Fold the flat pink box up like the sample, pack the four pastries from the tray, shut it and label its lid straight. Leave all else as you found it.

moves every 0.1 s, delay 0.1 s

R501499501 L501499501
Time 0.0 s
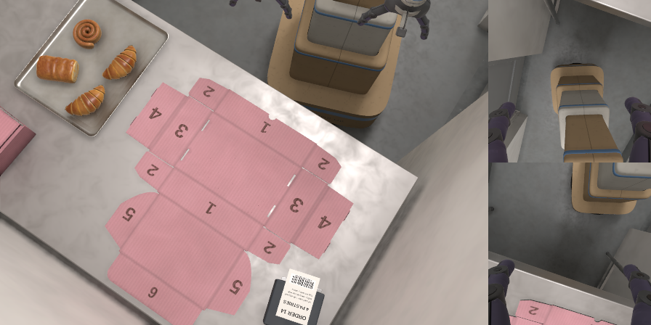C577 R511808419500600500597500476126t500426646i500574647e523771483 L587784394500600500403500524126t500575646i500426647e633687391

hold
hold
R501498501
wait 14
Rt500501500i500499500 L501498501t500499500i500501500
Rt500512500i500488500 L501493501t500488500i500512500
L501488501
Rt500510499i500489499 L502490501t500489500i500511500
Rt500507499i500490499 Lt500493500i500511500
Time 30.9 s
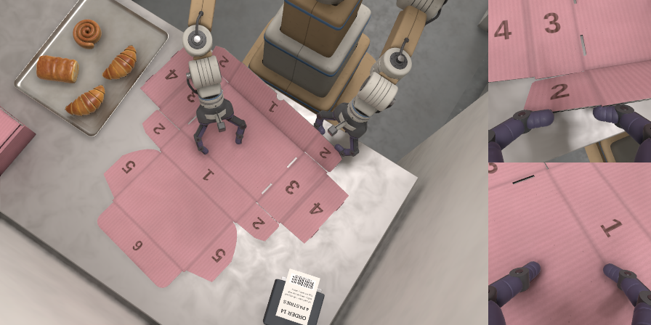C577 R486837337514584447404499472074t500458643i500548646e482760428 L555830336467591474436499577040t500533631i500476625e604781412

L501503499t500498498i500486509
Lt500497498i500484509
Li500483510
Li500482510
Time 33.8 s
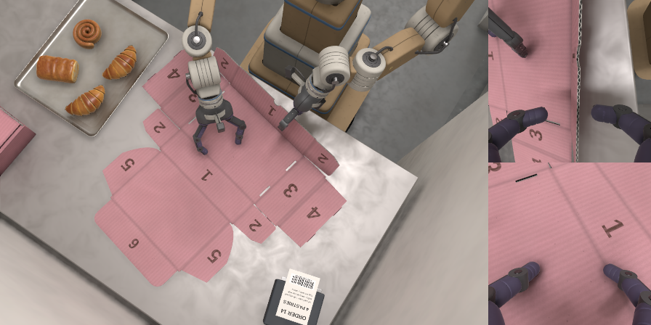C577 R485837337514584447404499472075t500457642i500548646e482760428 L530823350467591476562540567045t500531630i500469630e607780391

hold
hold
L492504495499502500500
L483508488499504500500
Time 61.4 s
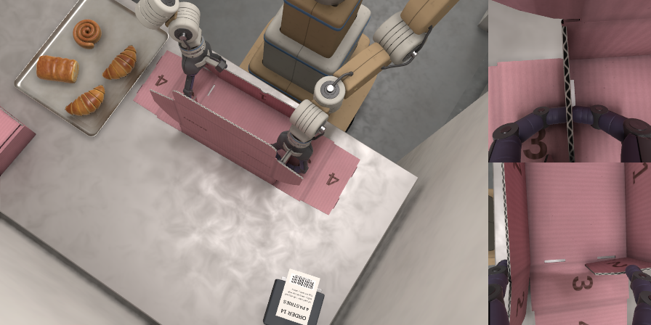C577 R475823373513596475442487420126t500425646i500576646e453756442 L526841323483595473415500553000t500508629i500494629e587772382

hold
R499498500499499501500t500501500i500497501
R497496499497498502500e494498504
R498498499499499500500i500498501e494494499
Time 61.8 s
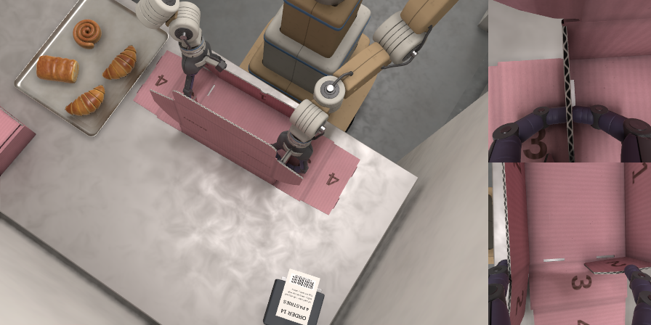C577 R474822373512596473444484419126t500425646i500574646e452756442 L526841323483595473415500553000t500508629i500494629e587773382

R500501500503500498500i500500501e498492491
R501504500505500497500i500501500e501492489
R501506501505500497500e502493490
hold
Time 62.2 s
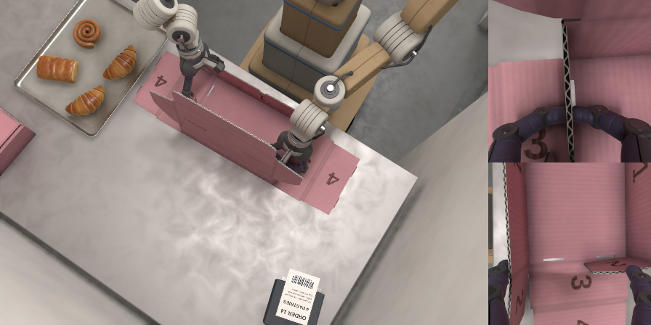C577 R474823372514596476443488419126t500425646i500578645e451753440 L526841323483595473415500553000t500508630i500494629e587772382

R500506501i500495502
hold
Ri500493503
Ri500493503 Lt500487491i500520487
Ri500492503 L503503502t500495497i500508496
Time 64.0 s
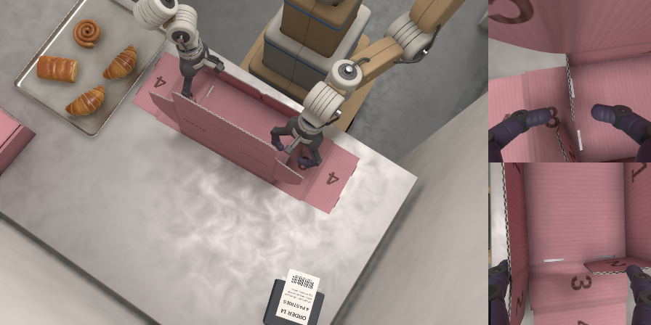C577 R474823372514596475443487419126t500426646i500576645e451753440 L530817324475592470426502567040t500530631i500473629e596776384

Ri500485505 L527487485484548488500t500499501i500503500
L527489484484549488500t500502500i500495502
Rt500500501i500484506 L525495486484549487500
L522501488484548486500i500496501
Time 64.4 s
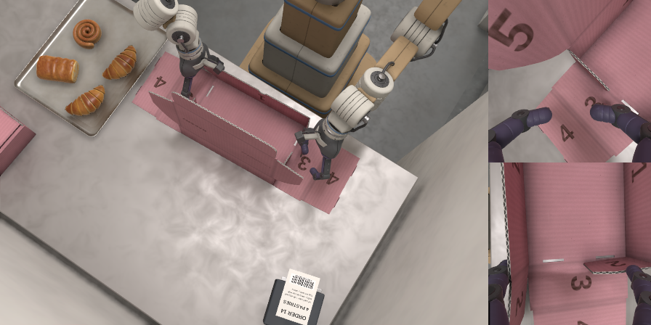C577 R474823372513596475443487419126t500426646i500576646e451753440 L543814317469589468500533594043t500531630i500471630e598778389

L519504490484547485500e498498494
Ri500483506 L518506490484548484500
L519507490484548483500
Ri500483506 L518507491485547484500
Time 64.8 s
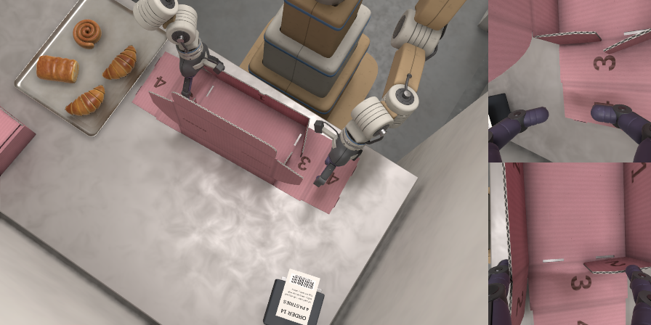C577 R474823372513596475443487419126t500425646i500576646e451753440 L549816313468590469560544567044t500531630i500470630e599777386

Rt500501500i500482506 L519507491485548483500
Ri500482505 L518509491485547484500
L515518490488540486500
Ri500482505 L512529490492529489500
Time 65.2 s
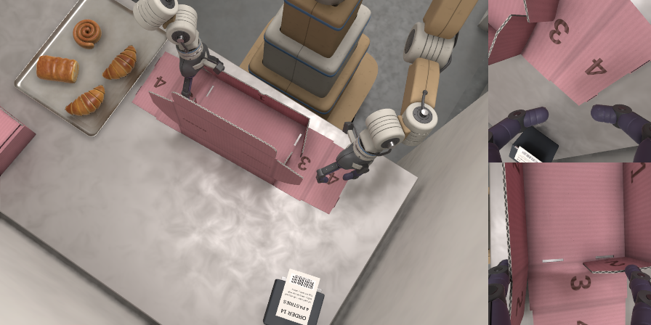C577 R474823372513596475443487419126t500426646i500575646e451753440 L556822309469591472594534505044t500531630i500470630e607775376

L510541488495521492500
L507545489498513494500
Ri500481506 L505530493
Rt500500499 L502510498499501499500
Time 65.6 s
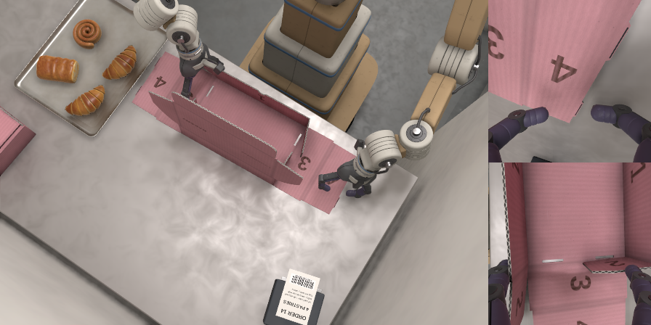C577 R474823371513596475443487419126t500426646i500575646e451753440 L560838304472593475595524483044t500531630i500470630e616772368

hold
hold
L500499501
Rt500500501i500480506
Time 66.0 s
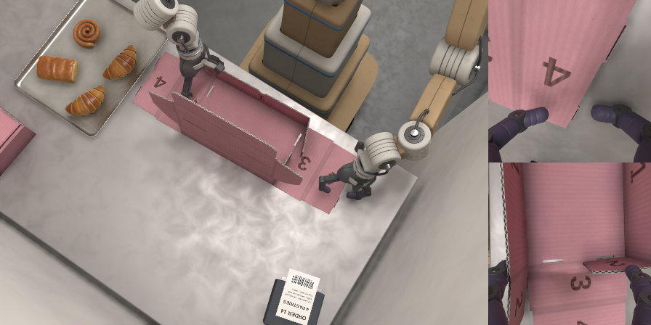C577 R474823372513596475443487419126t500425645i500575646e451753440 L560839304472592474595524483044t500531630i500470630e616772369

hold
L499499501
hold
Ri500479506
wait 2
Rt500502500 L498500505500499500500
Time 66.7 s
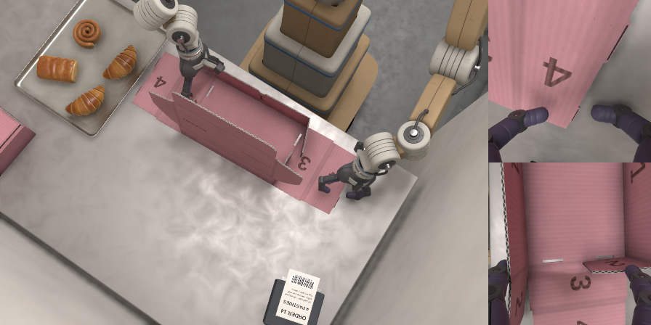C577 R474823371513596475443487419126t500424646i500575646e451753440 L560839304472592474595524483044t500531630i500470630e616772369

Rt500502501 L495502508499498500500
L492502508
Ri500478507 L491499507
L493495505
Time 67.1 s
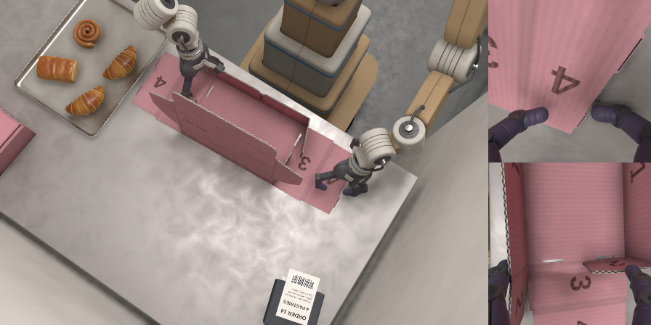C577 R474823371513596475443487419126t500425646i500575646e451753440 L557839307473592472596524484045t500532630i500470630e616773371

L496491503
Ri500478506 L496485503
L495482504t500496499
L493480505t500495498
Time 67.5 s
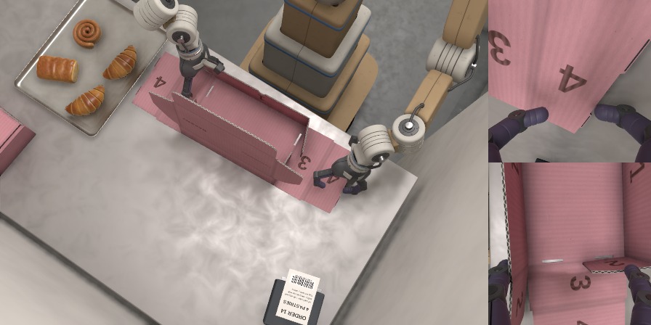C577 R474822371513596475443487419126t500425646i500574647e451753440 L556835307473592472596524484048t500535631i500470630e615773371

L490479506t500494498
L487480508t500493498
Rt500501500 L484482510t500492497
L481485512t500491497
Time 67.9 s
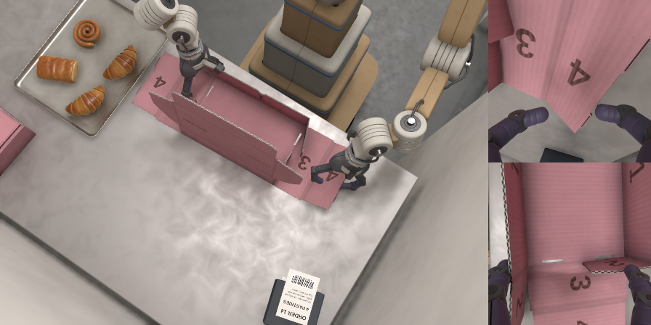C577 R474822371513596475443486419126t500426646i500574647e451753440 L553827309473592472596523484048t500535630i500470630e610774372

Rt500501500 L483487511
Ri500478506 L498494502t500492499
L516503491t500495501
L526515485t500500501
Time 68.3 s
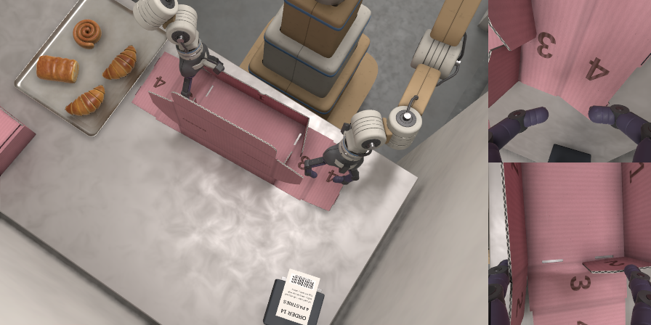C577 R474822371513596474443486419126t500426646i500574647e451753440 L552824310473592473596524484039t500526628i500470630e609774372

L524525488500499501500t500504502
Ri500478505 L517531498499494503500t500505501
L511530507497490504500
L506518508497492503500
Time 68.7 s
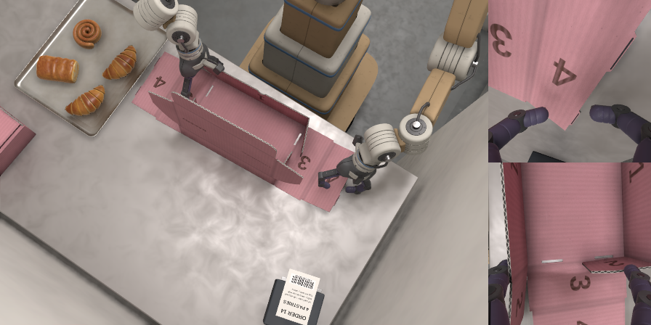C577 R474823371513596475443486419126t500426646i500574646e451753440 L560837307472591470596527491044t500530630i500470630e618775374

L502506504
Ri500477506
Rt500499500
L499498503
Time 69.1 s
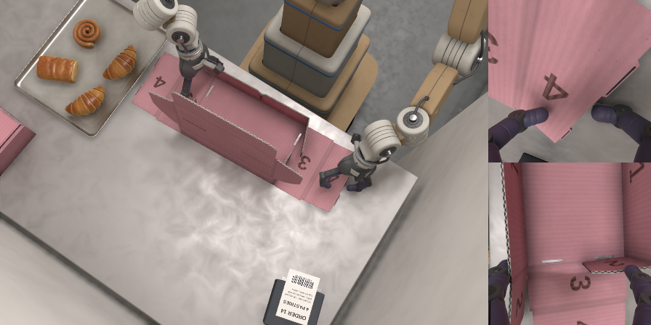C577 R474823371513596475443487419126t500426646i500574646e451753440 L561839308472590468596528494044t500531630i500470630e620775375

L493498510
Rt500501500i500477507 L487497516
L484491515
L483485511t500502502i500497502
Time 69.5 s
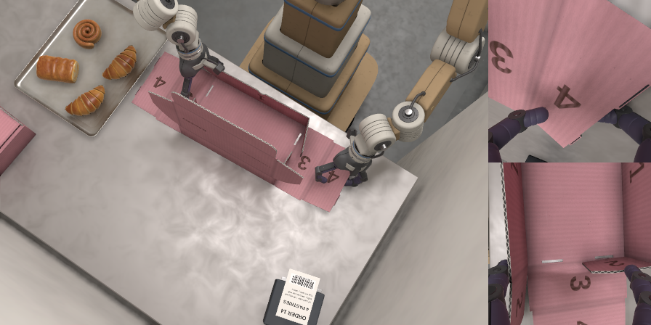C577 R474823371513596475443487419126t500425646i500574646e451753440 L556837313472590467596528494045t500531630i500470630e619776378

L480475508500499499500
L477466508t500503502i500495504
L476461511498501498500t500503503
Ri500476507 L474460515498503496500t500505505i500495506
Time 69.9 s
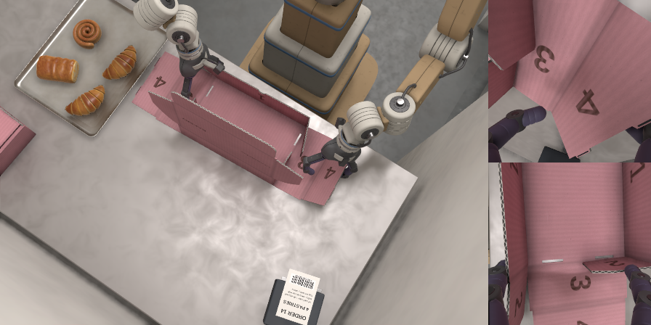C577 R474823372513596475443487419126t500424645i500575646e451753440 L547825316473590466596526494054t500536633i500465634e611777379

L471463518498504496500t500505506
Rt500504502i500475507 L467466520497505496500t500501503i500496506
Ri500474507 L465472523497505495500t500500502
Rt500507504i500473507 L462476524497505495500t500495500i500497505
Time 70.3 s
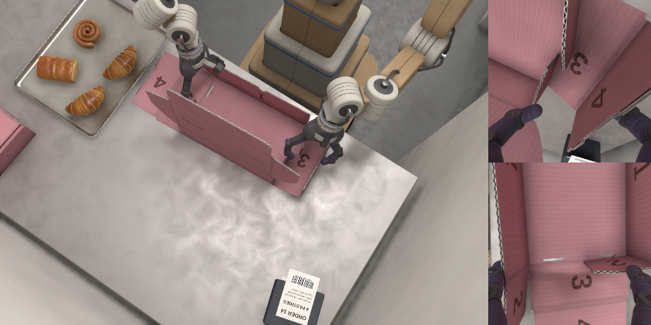C577 R474823372513596475442487419126t500422644i500576646e451753440 L534811325477590464597520486066t500543639i500460641e599776380

Rt500507503 L460484525498505496500t500494502i500497504
Rt500505502 L462490523499501498500t500493502
Ri500475506 L468496518503485505500t500493502i500499502
L476502513508467513500
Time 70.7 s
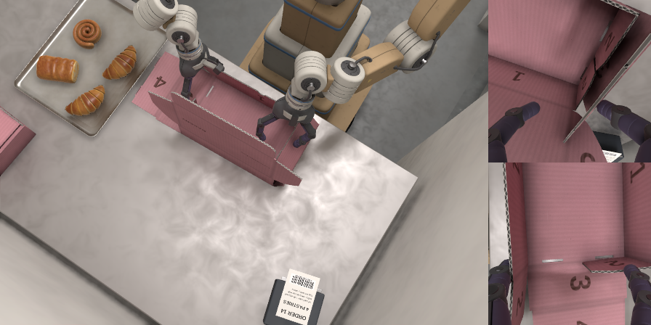C577 R474822371513596475443486419126t500428647i500574647e451753440 L519807333480591463598518491065t500538641i500457645e590771376

Rt500501500 L487506511511457519500t500496501
L497509511511452521500t500499501
Rt500501500 L508511508511451520500t500501502
L515512503511451520500t500504502
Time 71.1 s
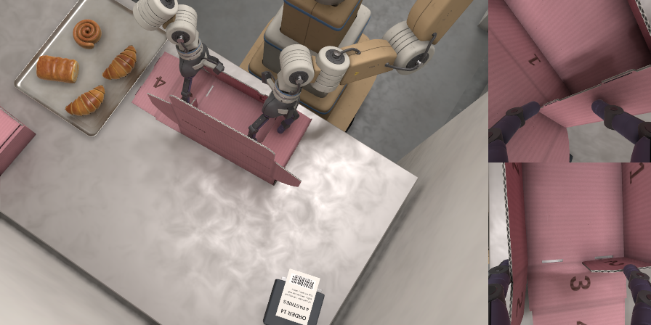C577 R474822371513596474443486419126t500427647i500573647e451753440 L516810337480591463573539556060t500533642i500457645e592772376

Rt500500501i500476506 L519510497511451521500t500507502
Rt500500501 L521508491511450521500t500508502
Rt500500501 L521507488511451520500t500509502
Rt500501500 L520507487512450520500t500509502
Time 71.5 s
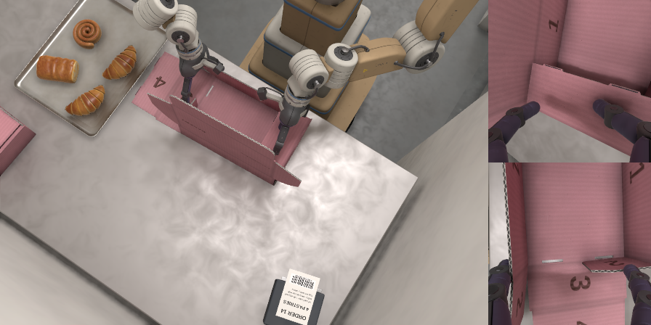C577 R474822371513596475443486419126t500425647i500573647e451753440 L524814334479591464503538593065t500538644i500457645e598775378

L517506489511451519500t500508501
L515507491511450519500
Rt500501500 L511508494510450519500t500503500
Ri500477506 L507509496510450519500
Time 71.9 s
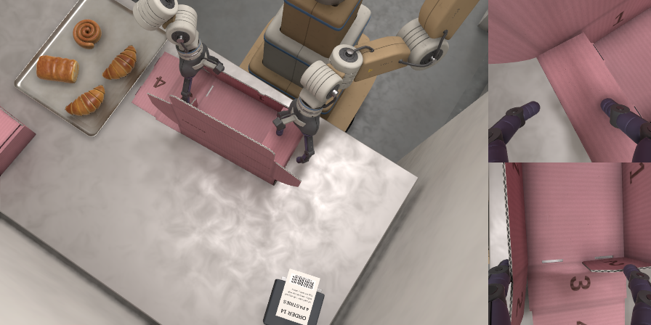C577 R474822371513596475443486419126t500426646i500573647e451753440 L529816331479591464432512572073t500546645i500457645e600776381

Rt500500499 L503510500510452519500
L500510503510455517500t500497499i500502499
L494510507508473508500t500492500i500509499
Rt500499500 L490510508505492500500t500484499i500519497
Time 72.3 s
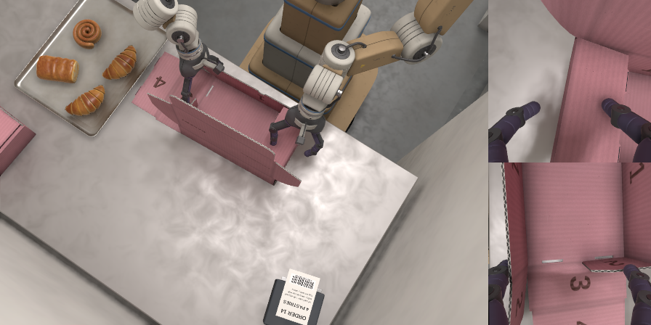C577 R474822371513596474443486419126t500426646i500573647e451753440 L529821332479592465403486522067t500543644i500459645e595776385

L493507505502501497500t500479497i500528494
L498503503501502498500t500485497i500520495
Lt500494498i500510497
Ri500478506 Lt500503499i500502498
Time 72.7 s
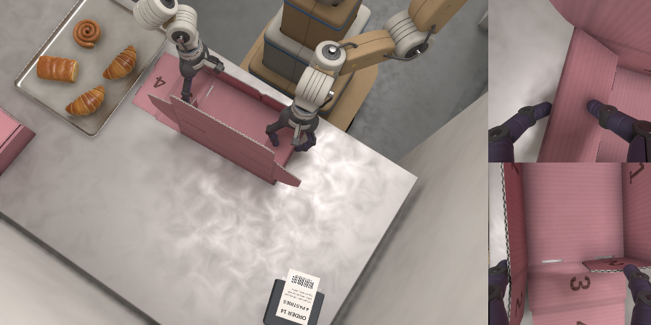C577 R474822371513596474443486419126t500425646i500573647e451753440 L527823333481593468403488522038t500528642i500473643e593776385

Lt500505499i500499499
Lt500505500i500498499
Ri500478505 Lt500505500i500497500
Rt500501501 Lt500505500i500496500
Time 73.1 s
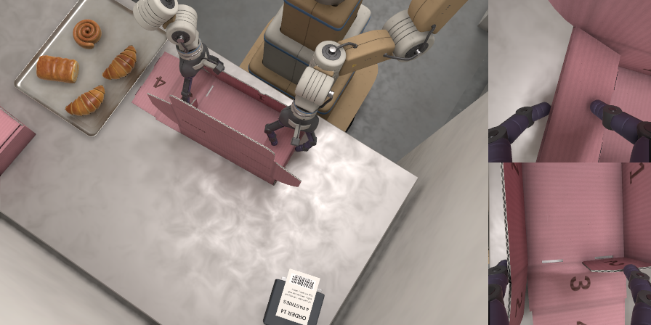C577 R474822371513596474443486419126t500425646i500574647e451753440 L527823333481593468403488522047t500533642i500470642e593776385

Li500496500
Lt500504500i500495500
Ri500478506 Lt500506501i500491501
Lt500506501
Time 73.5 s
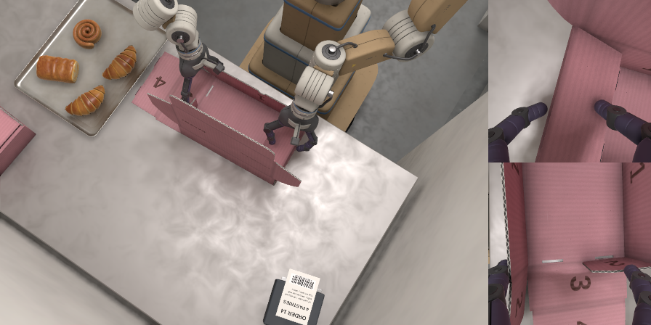C577 R474822371513596475443487419126t500425646i500574646e451753440 L527823333481593468403488523058t500539642i500464642e593776385

Lt500505500
Lt500503500i500498500
Rt500502500
Lt500500499i500501498
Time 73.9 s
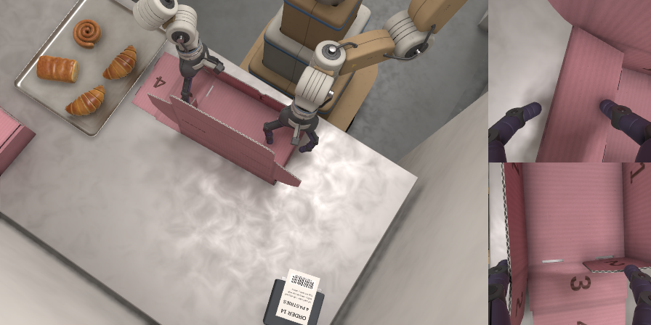C577 R474822371513596475443487419126t500426646i500574646e451753440 L527823333481593468403488523068t500543642i500459643e593776385

Ri500478507 L499501501500501500500t500496498i500501500
L498504501499503499500t500490499i500512499
L498506501499504498500t500482497i500522495
L498508500499506498500t500475493i500534488
L500508499499507498500t500478493i500530488
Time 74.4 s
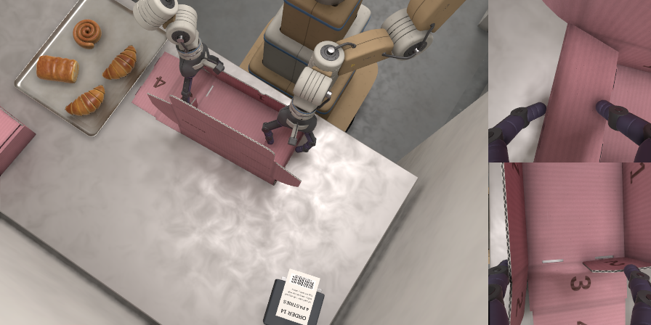C577 R474822371513596475443486419126t500426646i500574647e451753440 L526825333481593468404490528040t500528639i500472639e592776387

Rt500500501 L499508500498507498500t500484494i500530488
Rt500499500i500477506 L499507500498507498500i500525486
L499507501497507498500t500493493i500516486
L499507501496507499500t500497497i500506495
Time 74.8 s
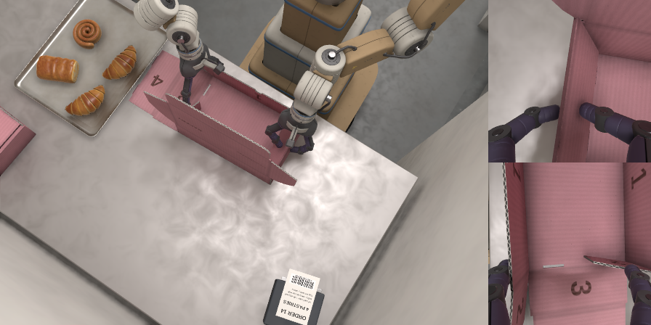C577 R474823371513596475443486419126t500426646i500575647e451753440 L527828332481593468407494536014t500517636i500486632e592776388

L500507501495508499500t500501501i500498505
L502508501494508500500t500494495i500507507
L503508499494508501500t500494489
L504508498496506502500t500495489i500506502
